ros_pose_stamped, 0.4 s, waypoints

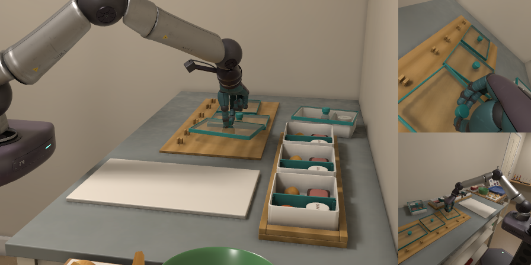R 553 377 909, 0 0 -100, 0 100 0, 18, tips 15 30 124, 24 64 125, 6 63 126, -10 41 61, -21 40 55. Base. Camera 792 -1044 1322, -21 93 -30, 98 22 0
pose: {position: {x: 0.5528, y: 0.3775, z: 0.9090}, orientation: {x: -0.001, y: 1.000, z: 0.001, w: 0.000}}
gripper: {position: 0.0180}
thumb: {thumb_x: 0.0152, thumb_y: 0.0305, thumb_z: 0.1244}
index: {index_x: 0.0239, index_y: 0.0635, index_z: 0.1254}
middle: {middle_x: 0.0061, middle_y: 0.0633, middle_z: 0.1257}
ring: {ring_x: -0.0099, ring_y: 0.0408, ring_z: 0.0612}
little: {little_x: -0.0210, little_y: 0.0402, little_z: 0.0553}
base: {forward: 0.0000, left: 0.0000, turn_left: 0.000}

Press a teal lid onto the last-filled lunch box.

pose: {position: {x: 0.5929, y: 0.2977, z: 0.9446}, orientation: {x: 0.123, y: 0.992, z: 0.000, w: 0.000}}
gripper: {position: 0.0030}
thumb: {thumb_x: 0.0152, thumb_y: 0.0375, thumb_z: 0.1224}
index: {index_x: 0.0229, index_y: 0.0605, index_z: 0.1244}
middle: {middle_x: 0.0061, middle_y: 0.0583, middle_z: 0.1236}
ring: {ring_x: -0.0099, ring_y: 0.0419, ring_z: 0.0591}
little: {little_x: -0.0211, little_y: 0.0403, little_z: 0.0531}
base: {forward: 0.0000, left: 0.0002, turn_left: 0.000}
